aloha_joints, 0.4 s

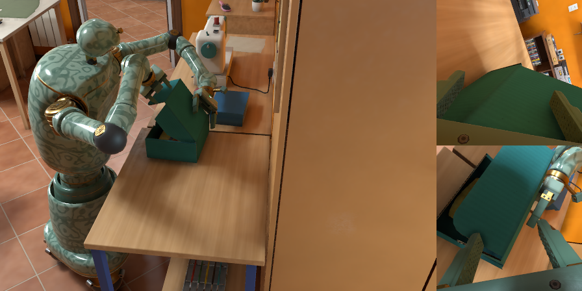R joints 120 43 -65 130 -101 86 -70, 420 -40 283, 21 60 -78, 58 56 59, 67. L joints 117 47 -119 102 -4 35 121, 561 61 124, 8 -95 -31, -56 -30 78, 105. Torso joints 160. Base. Camera 805 -1396 1026, -10 81 -58, 99 13 0
[2.037, 0.822, -2.068, 1.778, -0.075, 0.616, 2.112, 0.95, 2.096, 0.744, -1.140, 2.264, -1.762, 1.497, -1.226, 0.61, 0.160, 0.000, 0.000, 0.000]

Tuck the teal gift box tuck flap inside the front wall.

[2.030, 0.821, -2.063, 1.781, -0.070, 0.608, 2.108, 0.95, 2.225, 0.460, -1.245, 2.233, -1.896, 1.562, -1.074, 0.52, 0.160, 0.000, 0.000, 0.000]
